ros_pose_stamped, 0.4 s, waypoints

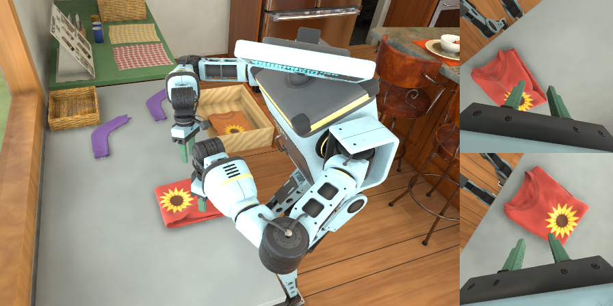R 429 -100 939, 0 25 -97, 66 73 19, 46. L 427 116 938, 0 -6 -100, 69 72 -5, 45. Base. Camera 631 786 1741, -28 -70 -65, -94 33 5
right_pose: {position: {x: 0.4289, y: -0.1001, z: 0.9392}, orientation: {x: -0.347, y: -0.929, z: -0.118, w: 0.046}}
right_gripper: {position: 0.0459}
left_pose: {position: {x: 0.4268, y: 0.1163, z: 0.9377}, orientation: {x: 0.374, y: 0.927, z: -0.030, w: 0.011}}
left_gripper: {position: 0.0449}
base: {forward: 0.0000, left: 0.0000, turn_left: 0.000}

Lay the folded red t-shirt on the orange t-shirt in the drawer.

right_pose: {position: {x: 0.4377, y: -0.0975, z: 0.9392}, orientation: {x: -0.379, y: -0.917, z: -0.117, w: 0.048}}
left_pose: {position: {x: 0.4487, y: 0.1199, z: 0.9390}, orientation: {x: 0.503, y: 0.863, z: -0.039, w: 0.017}}
